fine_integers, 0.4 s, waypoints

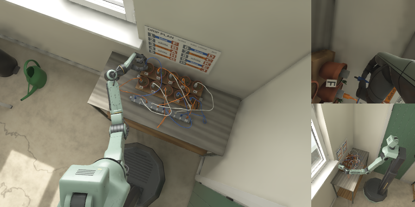R 753 134 174, 33 -88 -36, 94 32 8, 0, tips 24 41 128, 25 67 132, 8 54 75, -13 52 67. Base. Camera 212 -150 1519, 23 10 -97, 38 -93 0
75327,13411,17428,12123,16026,-7411,40,2383,4082,12846,2503,6687,13151,844,5378,7541,-1344,5208,6721,0,0,0

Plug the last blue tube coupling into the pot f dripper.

75294,13512,15545,11814,16378,-7707,40,2496,4602,12616,2604,6076,12844,841,5382,7578,-1340,5129,6793,32,-1,1
